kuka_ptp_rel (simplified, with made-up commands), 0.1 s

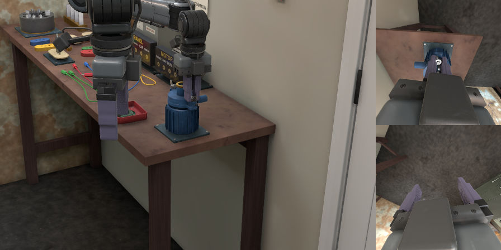R joints -34 98 14 101 -69 3 105, 363 -552 1175, 0 0 -100, 0 -100 0, 94. L joints 12 -1 -12 77 -50 -87 -1, 452 111 954, 0 0 -100, -88 -47 0, 14. Torso joints 769. Base. Camera 557 -1520 1622, -6 90 -42, 100 8 1

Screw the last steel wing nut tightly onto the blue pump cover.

L: PTP_REL {A1 -0.05, A2 0.09, A3 -0.14, A4 0.11, A5 0.11, A6 0.07, A7 0.13}
L: GRIP(28.1)
